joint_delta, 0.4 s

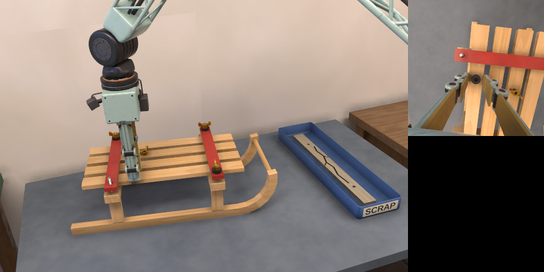R joints -26 46 92 0 42 -31, 788 375 173, 0 0 -100, 85 -53 0, 40. Torso joints 146. Base. Camera -97 773 764, 72 -52 -47, -61 -79 -5

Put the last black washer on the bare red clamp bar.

R500500500500501500460 B500500500
